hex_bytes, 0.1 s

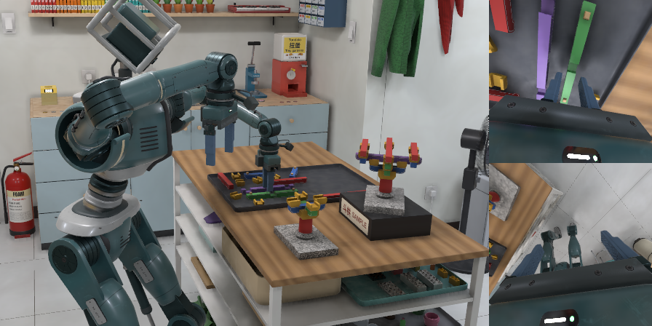R -50 408 1411, 0 100 0, -33 0 -95, 110. L 95 703 2032, 0 100 0, 31 0 -95, 33. Base. Camera 1551, 1 29 96, 100 -2 0

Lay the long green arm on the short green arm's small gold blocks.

8008008008008008000008017FD83E800800800B3E800800800
